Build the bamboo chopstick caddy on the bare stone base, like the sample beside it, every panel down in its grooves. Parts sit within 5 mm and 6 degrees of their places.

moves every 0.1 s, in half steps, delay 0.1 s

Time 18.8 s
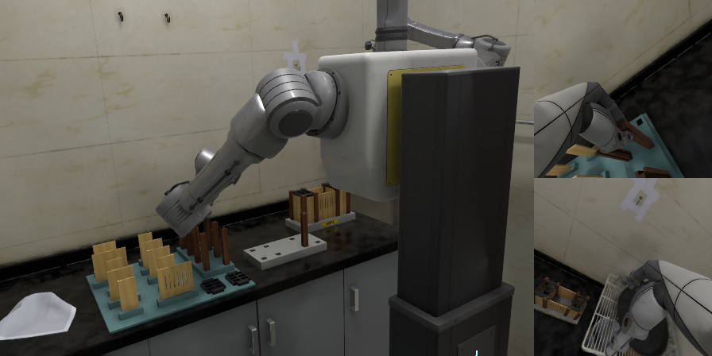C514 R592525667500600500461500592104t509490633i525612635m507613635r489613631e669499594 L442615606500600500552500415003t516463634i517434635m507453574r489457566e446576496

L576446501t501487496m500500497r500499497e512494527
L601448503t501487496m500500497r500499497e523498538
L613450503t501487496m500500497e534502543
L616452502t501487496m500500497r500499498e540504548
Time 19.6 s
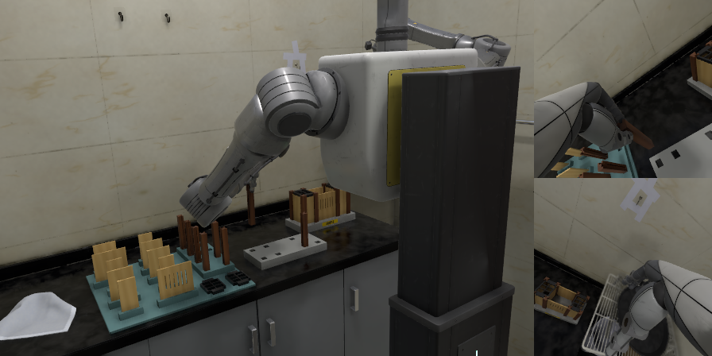C514 R592525667500600500461500592104t509490633i525612635m507613635r489613631e669499594 L483595608500600501552501415004t516463634i517434635m507451568r489454561e458576509

L618452503t501487496e554480563
L615452504t501487496e531450570
L618458503t501487496e514422575
L618470501t501487496e514412575
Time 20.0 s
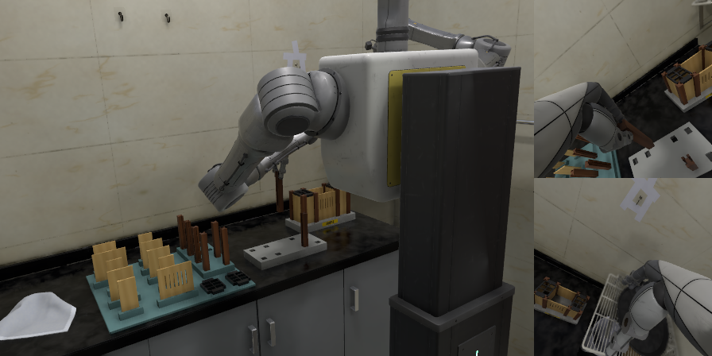C514 R593525667500600500461500592104t509490633i525612635m507613635r489613631e669499594 L511584610499600501552501414004t516463634i517434635m507451567r489453560e468567527

L610488500t501487495e523418567
L599506501501502498500t501487495e529428557
L576532501t500487496e522446540
L549556500t500487496i502514495e513464524
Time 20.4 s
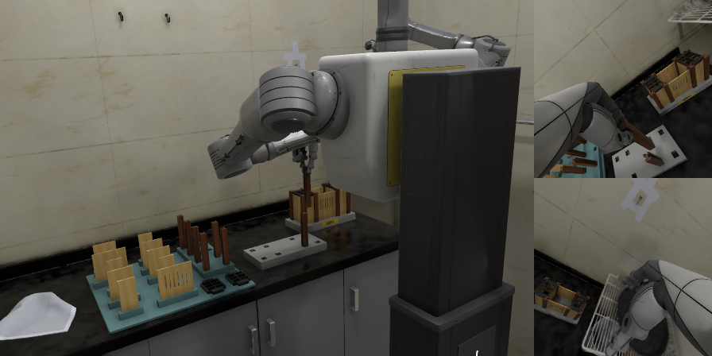C514 R593525667500600500461500592104t509490633i525612635m507613635r489613631e669499594 L531584611499600501551502414004t516463634i517434635m507451567r489453560e472554537

L524584498t500487496e511490510
L509602499t500487496e511522493
L503602497t500487496e513540486
L501586496t500487496
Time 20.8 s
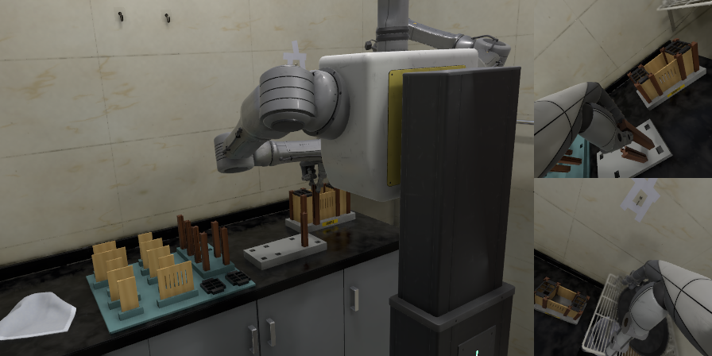C514 R592525667500600500461500592104t509490633i525612635m507613635r489613631e669499594 L536606611499600501551501414004t516463634i517435635m507451567r489453560e475554538

L501560496t500487496i502513496
L501534496t500487496
L499514497t500487496
Lt500487496
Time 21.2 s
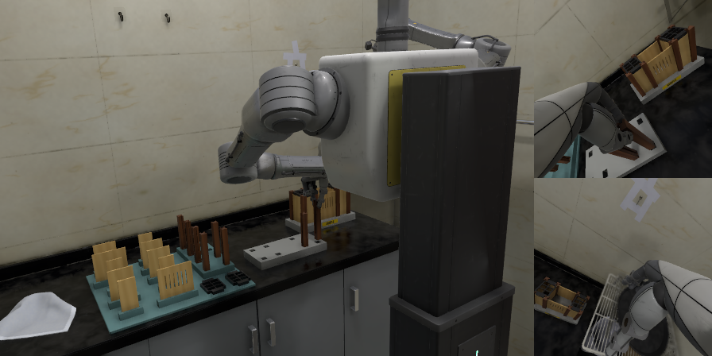C514 R593525667500600500461500592104t509490633i525612635m507613635r489613631e669499594 L537615611500600501551501414004t516463634i517435635m507451567r489453560e477559536

Lt500487496
Lt500487496
Lt500487496
L499500496502502501500t500487496
L502502494503504503500t500487496
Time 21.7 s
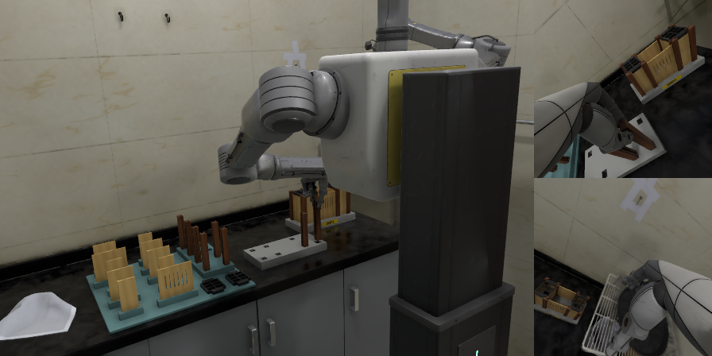C514 R592525667500600500461500592104t509490633i525612635m507613635r489613631e669499594 L536615611500600501551501414004t516463634i517435635m507451567r489453560e477559536

L502508494t500487496
L499512496t500487496
L499516497t500487496
L499520497t500487496
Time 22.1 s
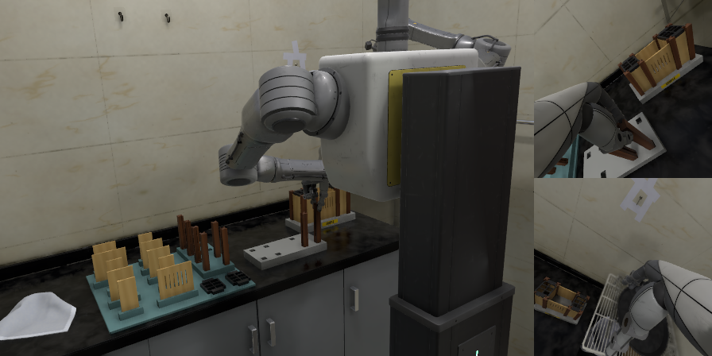C514 R593525667500600500461500592104t509490633i525612635m507613635r489613631e669499594 L536617611498600502550503413004t516463634i517435635m507451567r489453560e477560536

L499522497t500487496
L499520497t500487496
L501512498t500487496e506500502
Lt500487496
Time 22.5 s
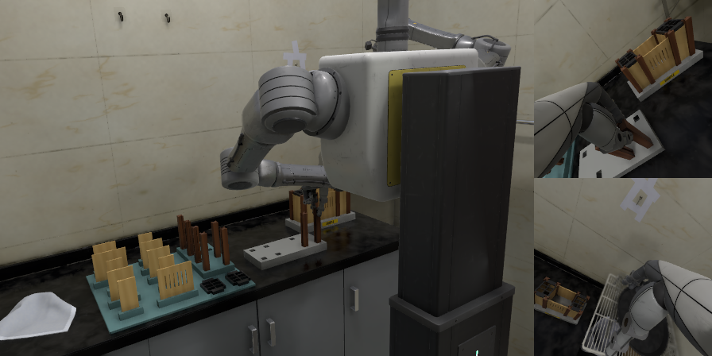C514 R592525667500600500461500592104t509490633i525612635m507613635r489613631e669499594 L536622611498600502550503413004t516463634i517435635m507451567r489453560e478562535

Lt500487496
Lt500487496
L499498497t500490497i502510497
Lt500497499i501504499
L499500497t500501500i500499500
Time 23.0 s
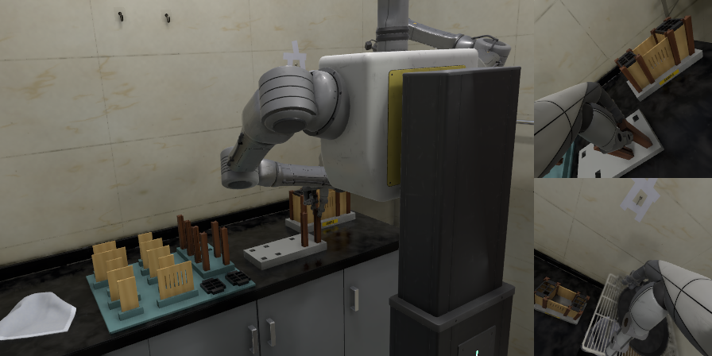C514 R592525667500600500461500592104t509490633i525612635m507613635r489613631e669499594 L537622611498600502550503413004t516463634i517434635m507451567r489453560e478562535

hold
hold
L499496496t500501500i500499500
L499494496t499503500i499497500
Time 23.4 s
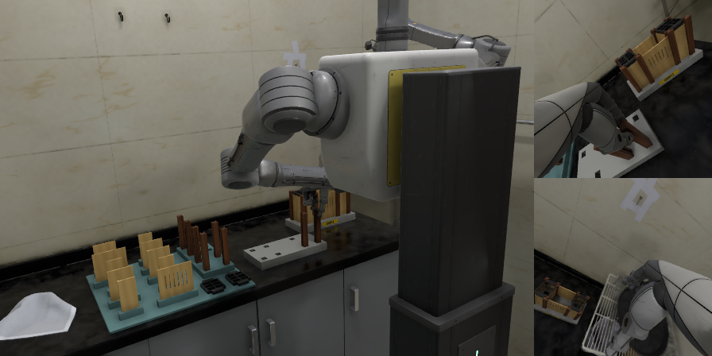C514 R592525667500600500461500592104t509490633i525612635m507613635r489613631e669499594 L537623611498600502550503413007t516465634i517433636m507451567r489453560e478562535

L499492497t499507500i499494500m500501503r500502503
L499488497i499496500m500501505r500503507
L499476497i500498500m499501508r500503507
L497462497t500501500m499501507r500501506
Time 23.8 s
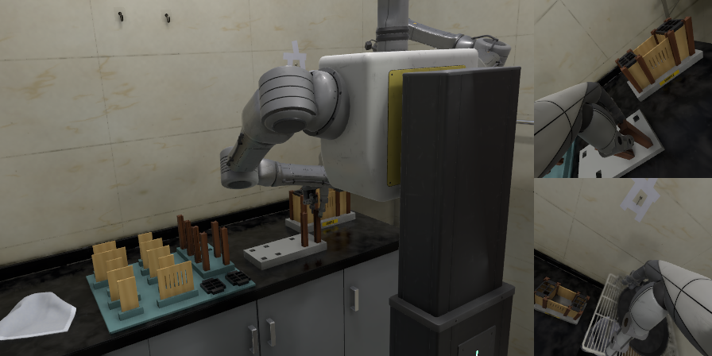C514 R592525667500600500461500592104t509490633i525612635m507613635r489613631e669499594 L536621611499600502550503413014t515471634i516427636m507452570r489455563e478562535

L482458496m500499504r500500504
L464462494m500500502r500500503
L429474490m500500502e442480484
L401486487m500500502e421480470
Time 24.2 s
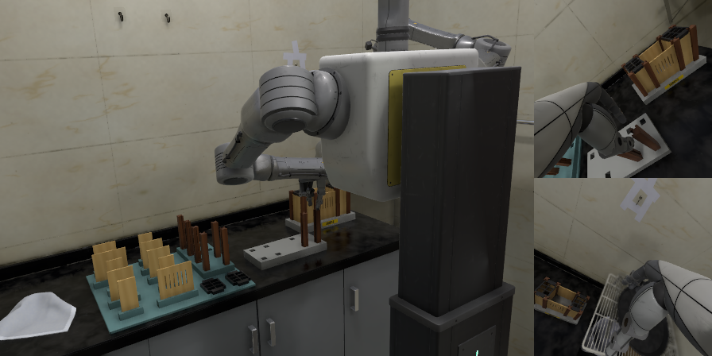C514 R593525667500600500461500592104t509490633i525612635m507613635r489613631e669499594 L533614610499600503549503413016t515472634i516427636m507453577r489456570e473559535

L384494485498498499500m500500502r500500501e415484458
L379498483m500500502e415484451
L377498483e417480446
L379498483e422478443
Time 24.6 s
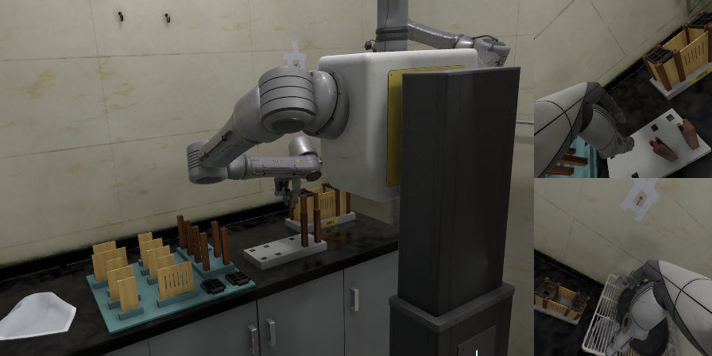C514 R592525667500600500461500592104t509490633i525612635m507613635r489613631e669499594 L507612607499600502550502414015t515472634i516427636m507453579r489456571e451554523

L379496483e431478444
L377498483499498497500e436478442
L376498484e441474444
L376496484e447472446
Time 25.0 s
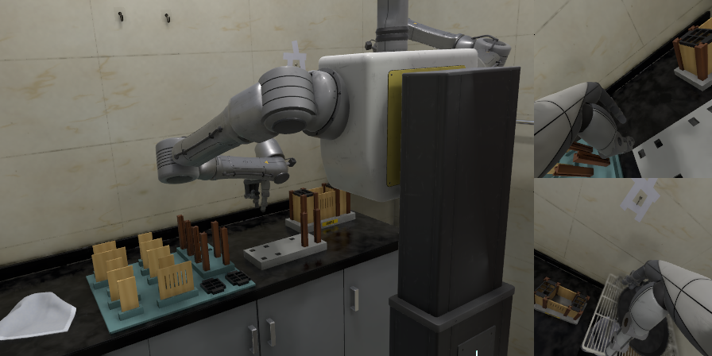C514 R592525667500600500461500592104t509490633i525612635m507613635r489613631e669499594 L481612604500600501551501414015t515472634i516427636m507453580r489456571e436548510

L379496483e453472448
L379496483500500500500
L377498483
L379498483500498500500
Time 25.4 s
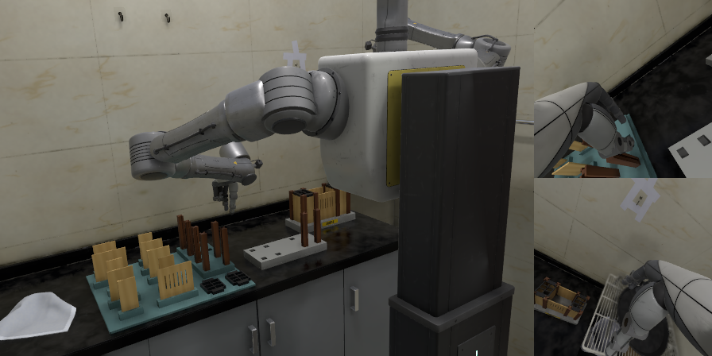C514 R592525667500600500461500592104t509490633i525612635m507613635r489613631e669499594 L458612601500600501551501414015t515472634i516427636m507453580r489456571e428544501

L383498485e475474464
L391496485500500500500
L414496487500500500500
L442498490
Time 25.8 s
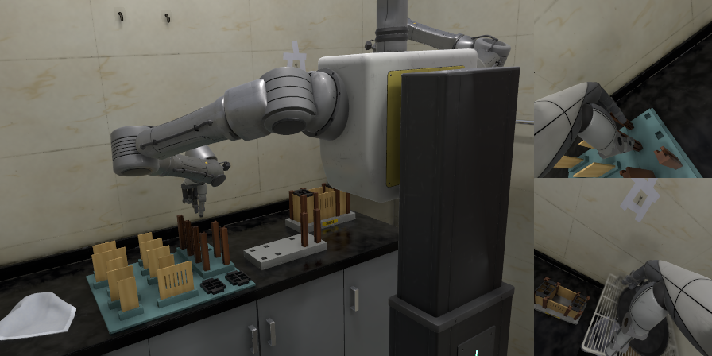C514 R592525667500600500461500592104t509490633i525612635m507613635r489613631e669499593 L433611598500600500551500414015t515472634i516427636m507453580r489456571e422539492

L470498494
L491496497
hold
L501498498
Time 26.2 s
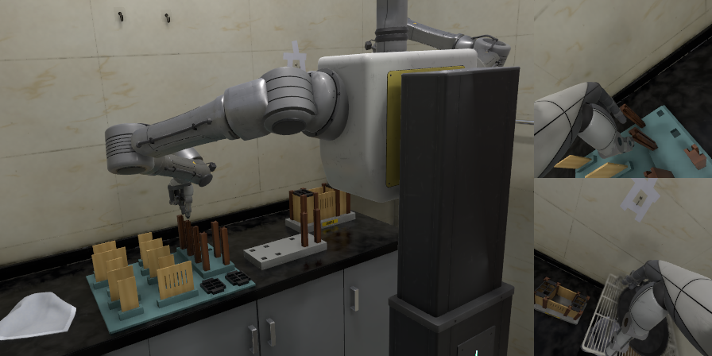C514 R592525667500600500461500592104t509490633i525612635m507613635r489613631e669499593 L425611597501600500551500414015t515472634i516427636m507453580r489456571e421537489

hold
hold
L501500498
hold
hold
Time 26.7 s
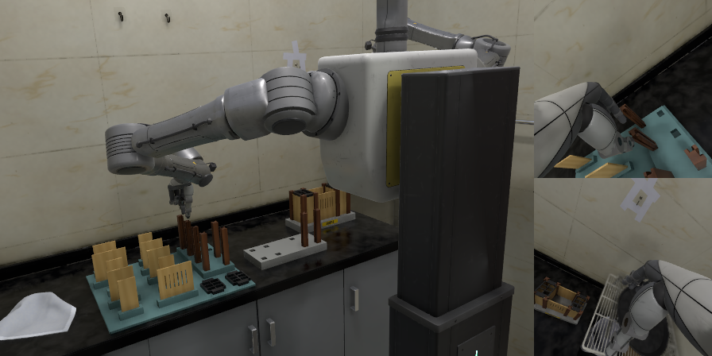C514 R592525667500600500461500592104t509490633i525612635m507613635r489613631e669499594 L425612597500600500551500414015t515472634i516427636m507453580r489456571e421538489

hold
L501514496
L503532497500498500500t500499500i500503500
L501548498t501496500i500506500
L501550498i500506500
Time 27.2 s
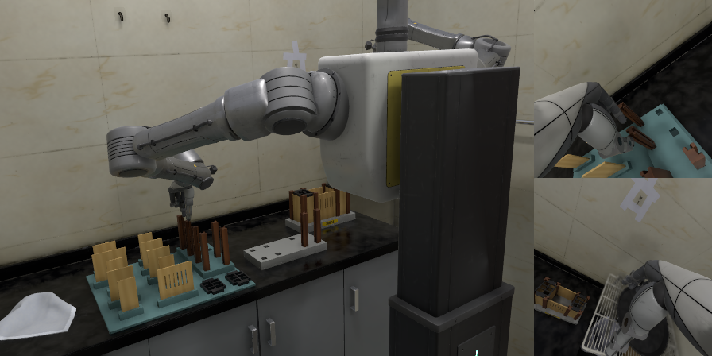C514 R592525667500600500461500592104t509490633i525612635m507613635r489613631e669499594 L425616597500600500552500415014t515471634i516428636m507453580r489456571e423542490

L499534496t501496500i501506500e509516510
Lt501497500i501506500e505502510
Lt501497501i501506500
L501498498500500500500t499500500i500503499
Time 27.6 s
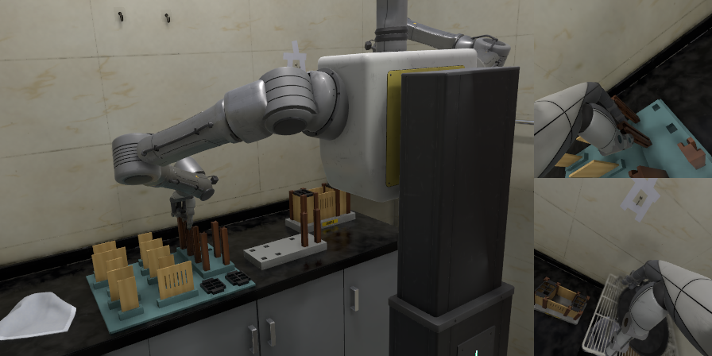C514 R592525667500600500461500592104t509490633i525612635m507613635r489613631e669499593 L425622597500600500552500415006t516467634i517435636m507453580r489456571e424543491

Lt501494498i501507497m500500499r500500499
Lt501488496i502511496m500500497r500500497
L499494497t501485495i502513495m500500496
L499474496t501486496r500500497
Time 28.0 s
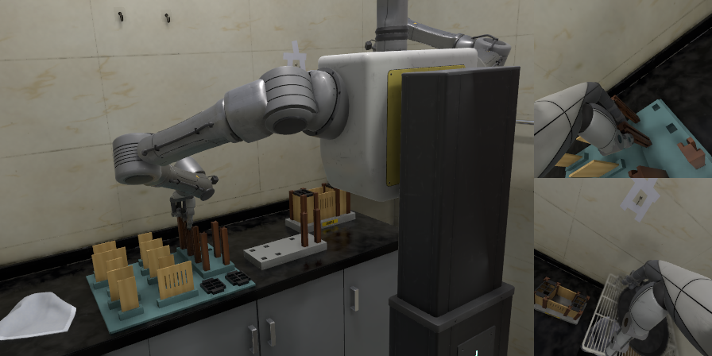C514 R592525667500600500461500592104t509490633i525612635m507613635r489613631e669499593 L425622597500600500552500415005t516466634i518437635m507453578r489456569e424543491

L503454497t501486496i502513495m500500497r500500497
L522452503t501486496m500500497r500500497
L547462510t501486496i502513496m500500497r500500497
L580476519t501486496m500500497r500499497
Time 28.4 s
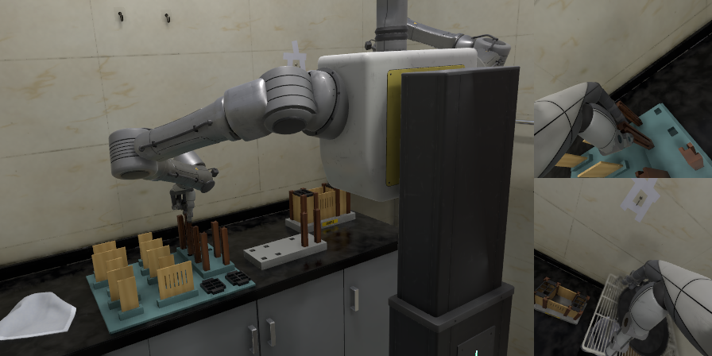C514 R592525667500600500461500592104t509490633i525612635m507613635r489613631e669499593 L427615597500600500552500415004t516466634i518438635m507453574r489456566e423540491

L607488529t501486496m500500497r500499497e528514554
L620494531t501486496m500500497r500499497e537520564
L624494533t501486496m500500497e544522568
L627494531t501486496m500499497r500499498e550520570
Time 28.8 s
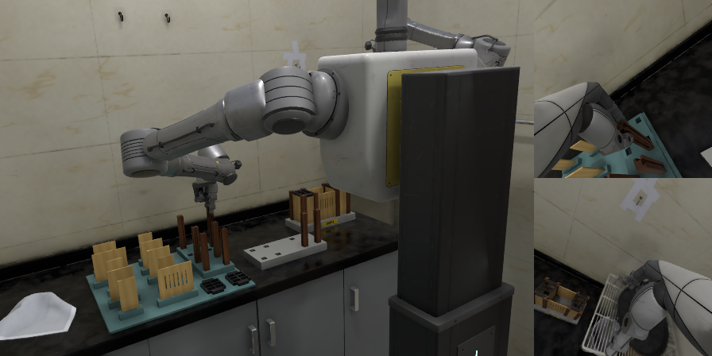C514 R592525667500600500461500592104t509490633i525612635m507613635r489613631e669499594 L451612604500600500552500415005t516466634i517437636m507453570r489455562e430544503

L625496531500502500500t501486496e556522570
L625496531502502501500t501486496r500499499e562522570
L625494531t501486496e569520570
L625494531t501486496e575516571
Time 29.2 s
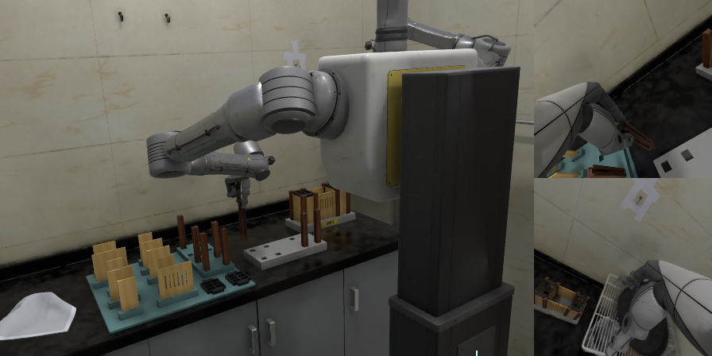C514 R592525667500600500461500592104t509490633i525612635m507613635r489613631e669499594 L478611612500600501552501414005t516466634i517437636m507452568r489454560e442548518

L623496530t501486496e582516569
L619496531t501486496e584512563
L609496527t501486496e582510556
L583502518t501486496e567508540
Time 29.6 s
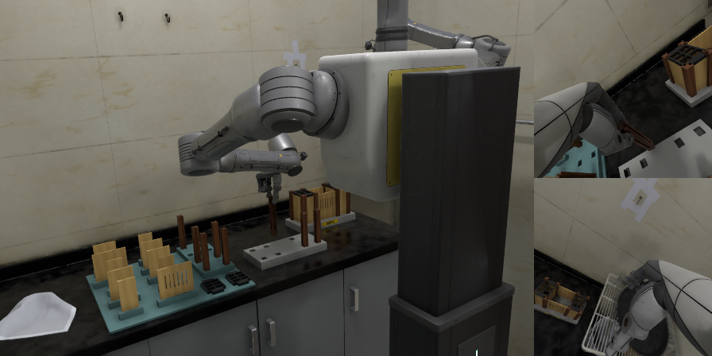C514 R593525667500600500461500592104t509490633i525612635m507613635r489613631e669499594 L504611619500600500551500414005t516466634i517437636m507452568r489454560e459550531

L554506510t501486496
L524514504t501486496
L506520500t501486496
L499512497t501486496
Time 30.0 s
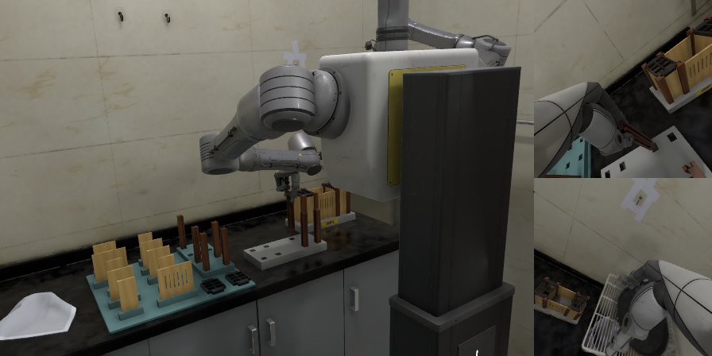C514 R593525667500600500461500592104t509490633i525612635m507613635r489613631e669499594 L514613622500600500552500414005t516466634i517437636m507452568r489454560e465552534

Lt501486496
Lt501486496
Lt501486496
Lt501486496
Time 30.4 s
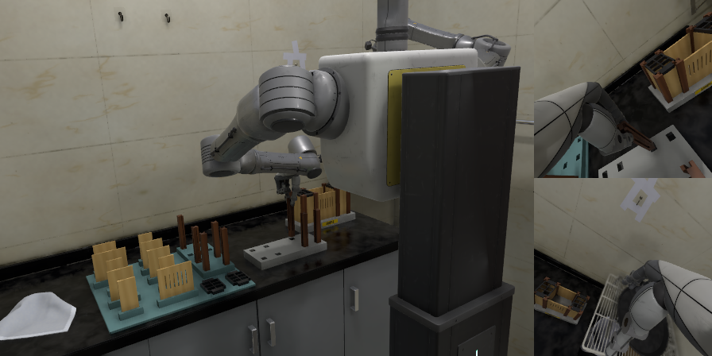C514 R592525667500600500461500592104t509490633i525612635m507613635r489613631e669499594 L514615622500600501551501414005t516466634i517437636m507452568r489454560e466553534

Lt501486496
Lt501486496
Lt501486496
Lt501486496
Lt501486496
Lt501486496
Lt501486496
L499500496502500501500t501486496
L500504494502498501500t501486496
L500508494t501486496
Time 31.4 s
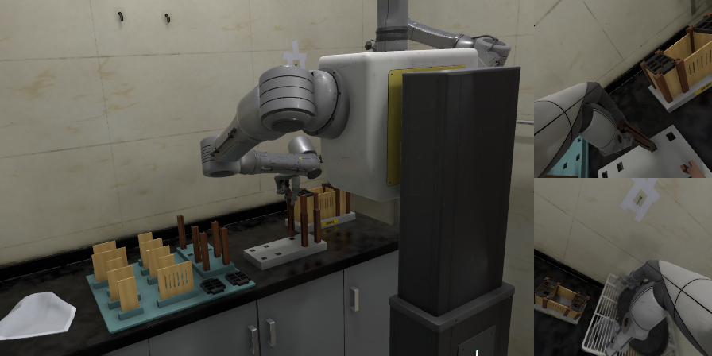C514 R592525667500600500461500592104t509490633i525612635m507613635r489613631e669499594 L514615622500600501552501414005t516466634i517437636m507452568r489454560e466553534

L501510496500498500500t501486496
L501514498t501486496
L499520497t501486496
L499524496t501486496
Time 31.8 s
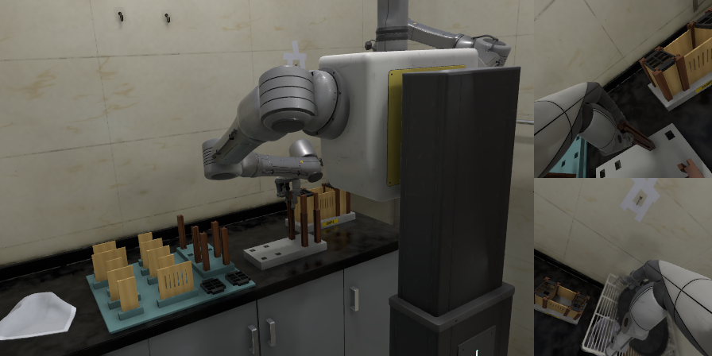C514 R593525667500600500461500592104t509490633i525612635m507613635r489613631e669499594 L514618622500600501553501415005t516466634i517437636m507452568r489454560e467555534

L499522496t501486496
L501516498t500486496
Lt500486496
Lt500486496
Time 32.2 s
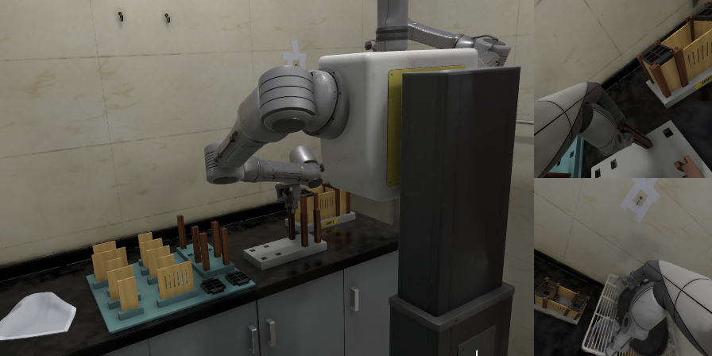C514 R592525667500600500461500592104t509490633i525612635m507613635r489613631e669499594 L514623622500600501553501415005t516466634i517437636m507452568r489454560e468558533

Lt500486496
Lt500486496
Lt500493498i501507498
L499500497t500501500i500501500
Li500499500
L499498496
Lt500500499i500499500
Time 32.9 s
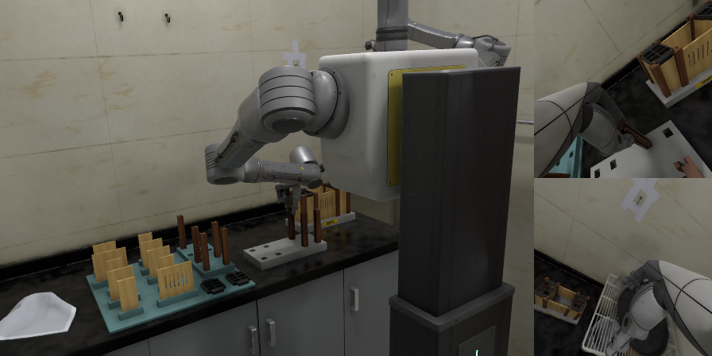C514 R592525667500600500461500592104t509490633i525612635m507613635r489613631e669499594 L514623622500600501553501415007t516468634i517436636m507452568r489454560e468558533

L499496497t500501500i500499500
L499494497t499505500i499495499m500500501r500500501
L499492497t499506500i499492499m500500502r500502505
L499482497t499504500m500501508r500501506e499488508
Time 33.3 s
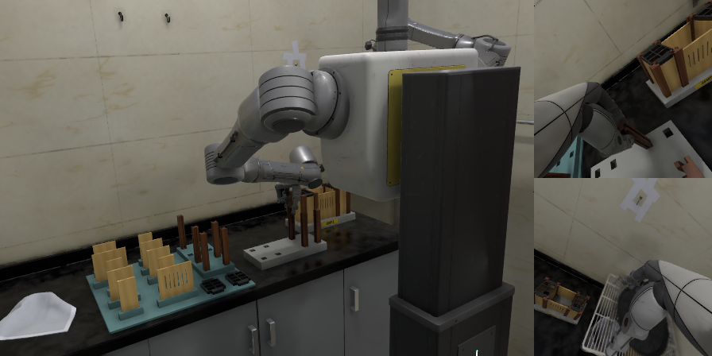C514 R592525667500600500461500592104t509490633i525612635m507613635r489613631e669499594 L514622622500600501553501415010t515469634i517434636m507452568r489454560e468558533

L501468498t500501500m500501505r500501506e495480509
L492458493t500499500m500502505r500501506e487478506
L479456486t500498500m500501504e475480498
L454466475r500501503e455484482
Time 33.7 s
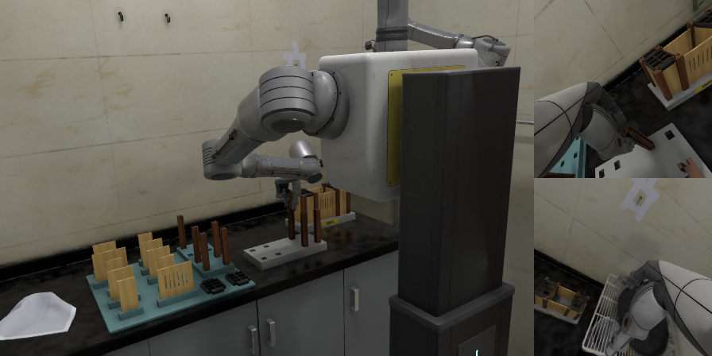C514 R593525667500600500461500592104t509490633i525612635m507613635r489613631e669499594 L513617621499600501553501415017t515473634i516427635m507453575r489456568e466554534

L424482463e435488462
L402492453m499499502e421488447
L391496447e418488438
L389496447498502499500m500499502e420486432
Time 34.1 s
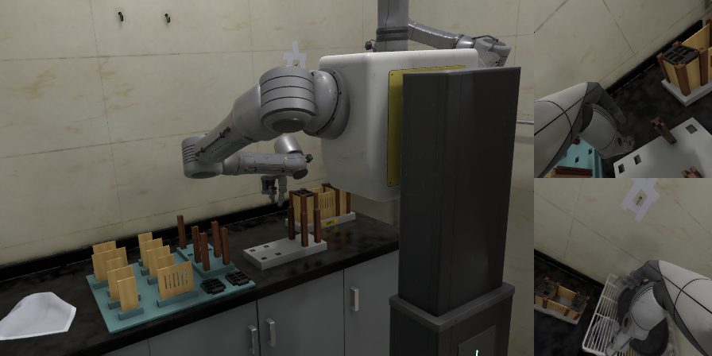C514 R592525667500600500461500592104t509490633i525612635m507613635r489613631e669499594 L499612615499600502553502415015t515472634i516427635m507454578r489457571e452551526

L389496447e426484428
L389496447e431480425
L389498447e435474424
L391498447
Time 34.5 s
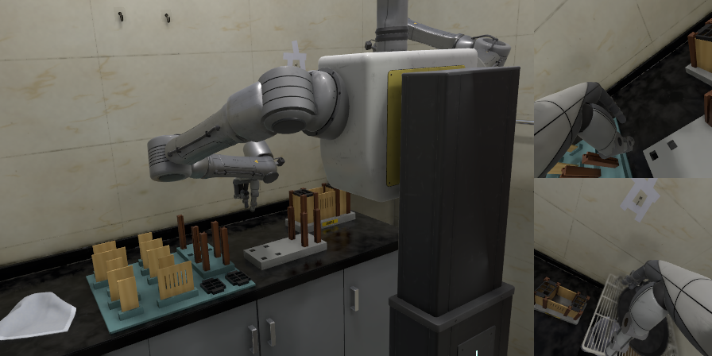C514 R592525667500600500461500592104t509490633i525612635m507613635r489613631e669499594 L475612603500600501552501414015t515472634i516426635m507453580r489457571e435548509

L397496449
L411498456
L435498469
L460498480
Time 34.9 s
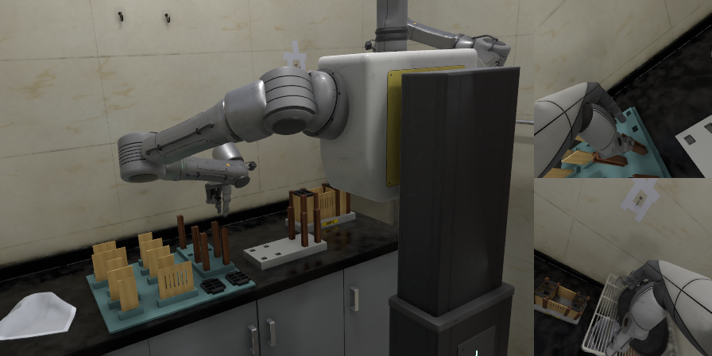C514 R592525667500600500461500592104t509490633i525612635m507613635r489613631e669499594 L454611593500600501552501414015t515472634i516426635m507453580r489457571e425543493

L482498490e494488494
L497498497500502500500e499492504
L501498498
hold
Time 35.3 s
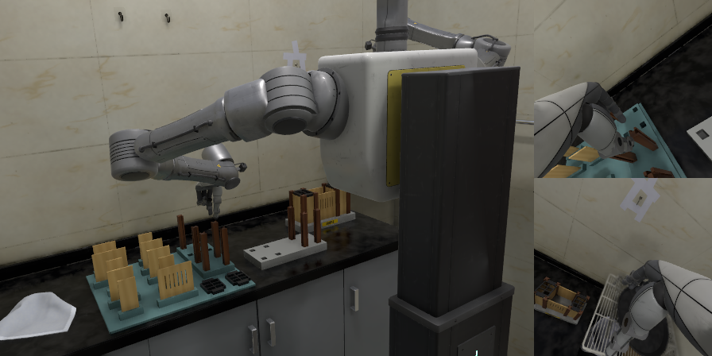C514 R592525667500600500461500592104t509490633i525612635m507613635r489613631e669499594 L449611591500600501551501414015t515472634i516426635m507453580r489457571e423541490

L499508497
L501524498498498499500
L501540498t500498500i500502500
L502550501t500496500i500504500
